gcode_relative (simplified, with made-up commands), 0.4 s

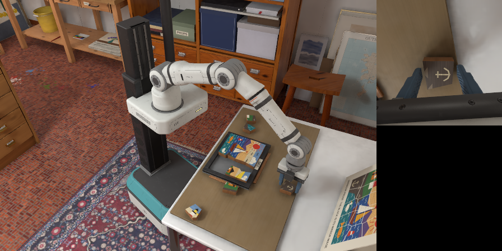R 748 69 38, 0 0 -100, 99 15 0, 60. Base. Camera 1089 -761 1078, -58 50 -65, 68 73 -4

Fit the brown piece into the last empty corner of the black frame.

G91 G1 X0.2 Y0.0 Z0.1 A0.0 B0.2 C0.0 S36.0
